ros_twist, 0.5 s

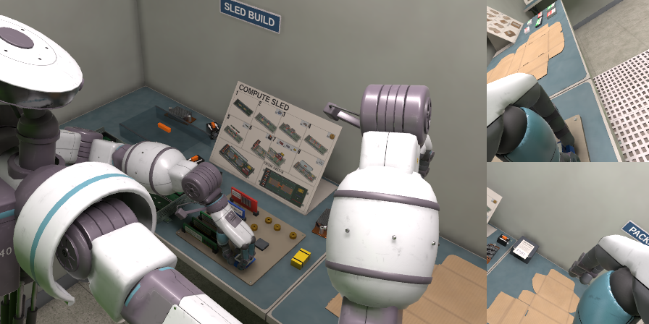R 429 -545 531, 0 0 -100, 100 0 0, 119, tips 21 -14 152, 30 130 154, 6 130 155. L 462 -156 28, 1 -4 -100, -17 98 -5, 1, tips 21 -42 153, 24 -72 155, 9 -54 87. Base. Camera -291 -811 1133, 61 52 -60, 66 -75 2

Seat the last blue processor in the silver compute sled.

right_twist: {linear: {x: 0.000, y: 0.000, z: 0.000}, angular: {x: 0.00, y: 0.00, z: 0.00}}
right_gripper: {position: 0.119}
right_thumb: {thumb_x: 0.000, thumb_y: 0.000, thumb_z: 0.000}
right_index: {index_x: 0.000, index_y: 0.000, index_z: 0.000}
right_middle: {middle_x: 0.000, middle_y: 0.000, middle_z: 0.000}
left_twist: {linear: {x: 0.000, y: 0.000, z: 0.011}, angular: {x: 0.00, y: 0.00, z: 0.00}}
left_gripper: {position: 0.000}
left_thumb: {thumb_x: 0.000, thumb_y: 0.000, thumb_z: 0.000}
left_index: {index_x: 0.000, index_y: 0.000, index_z: 0.000}
left_middle: {middle_x: 0.000, middle_y: -0.001, middle_z: -0.010}
cmd_vel: {linear: {x: 0.000, y: 0.000}, angular: {z: 0.000}}
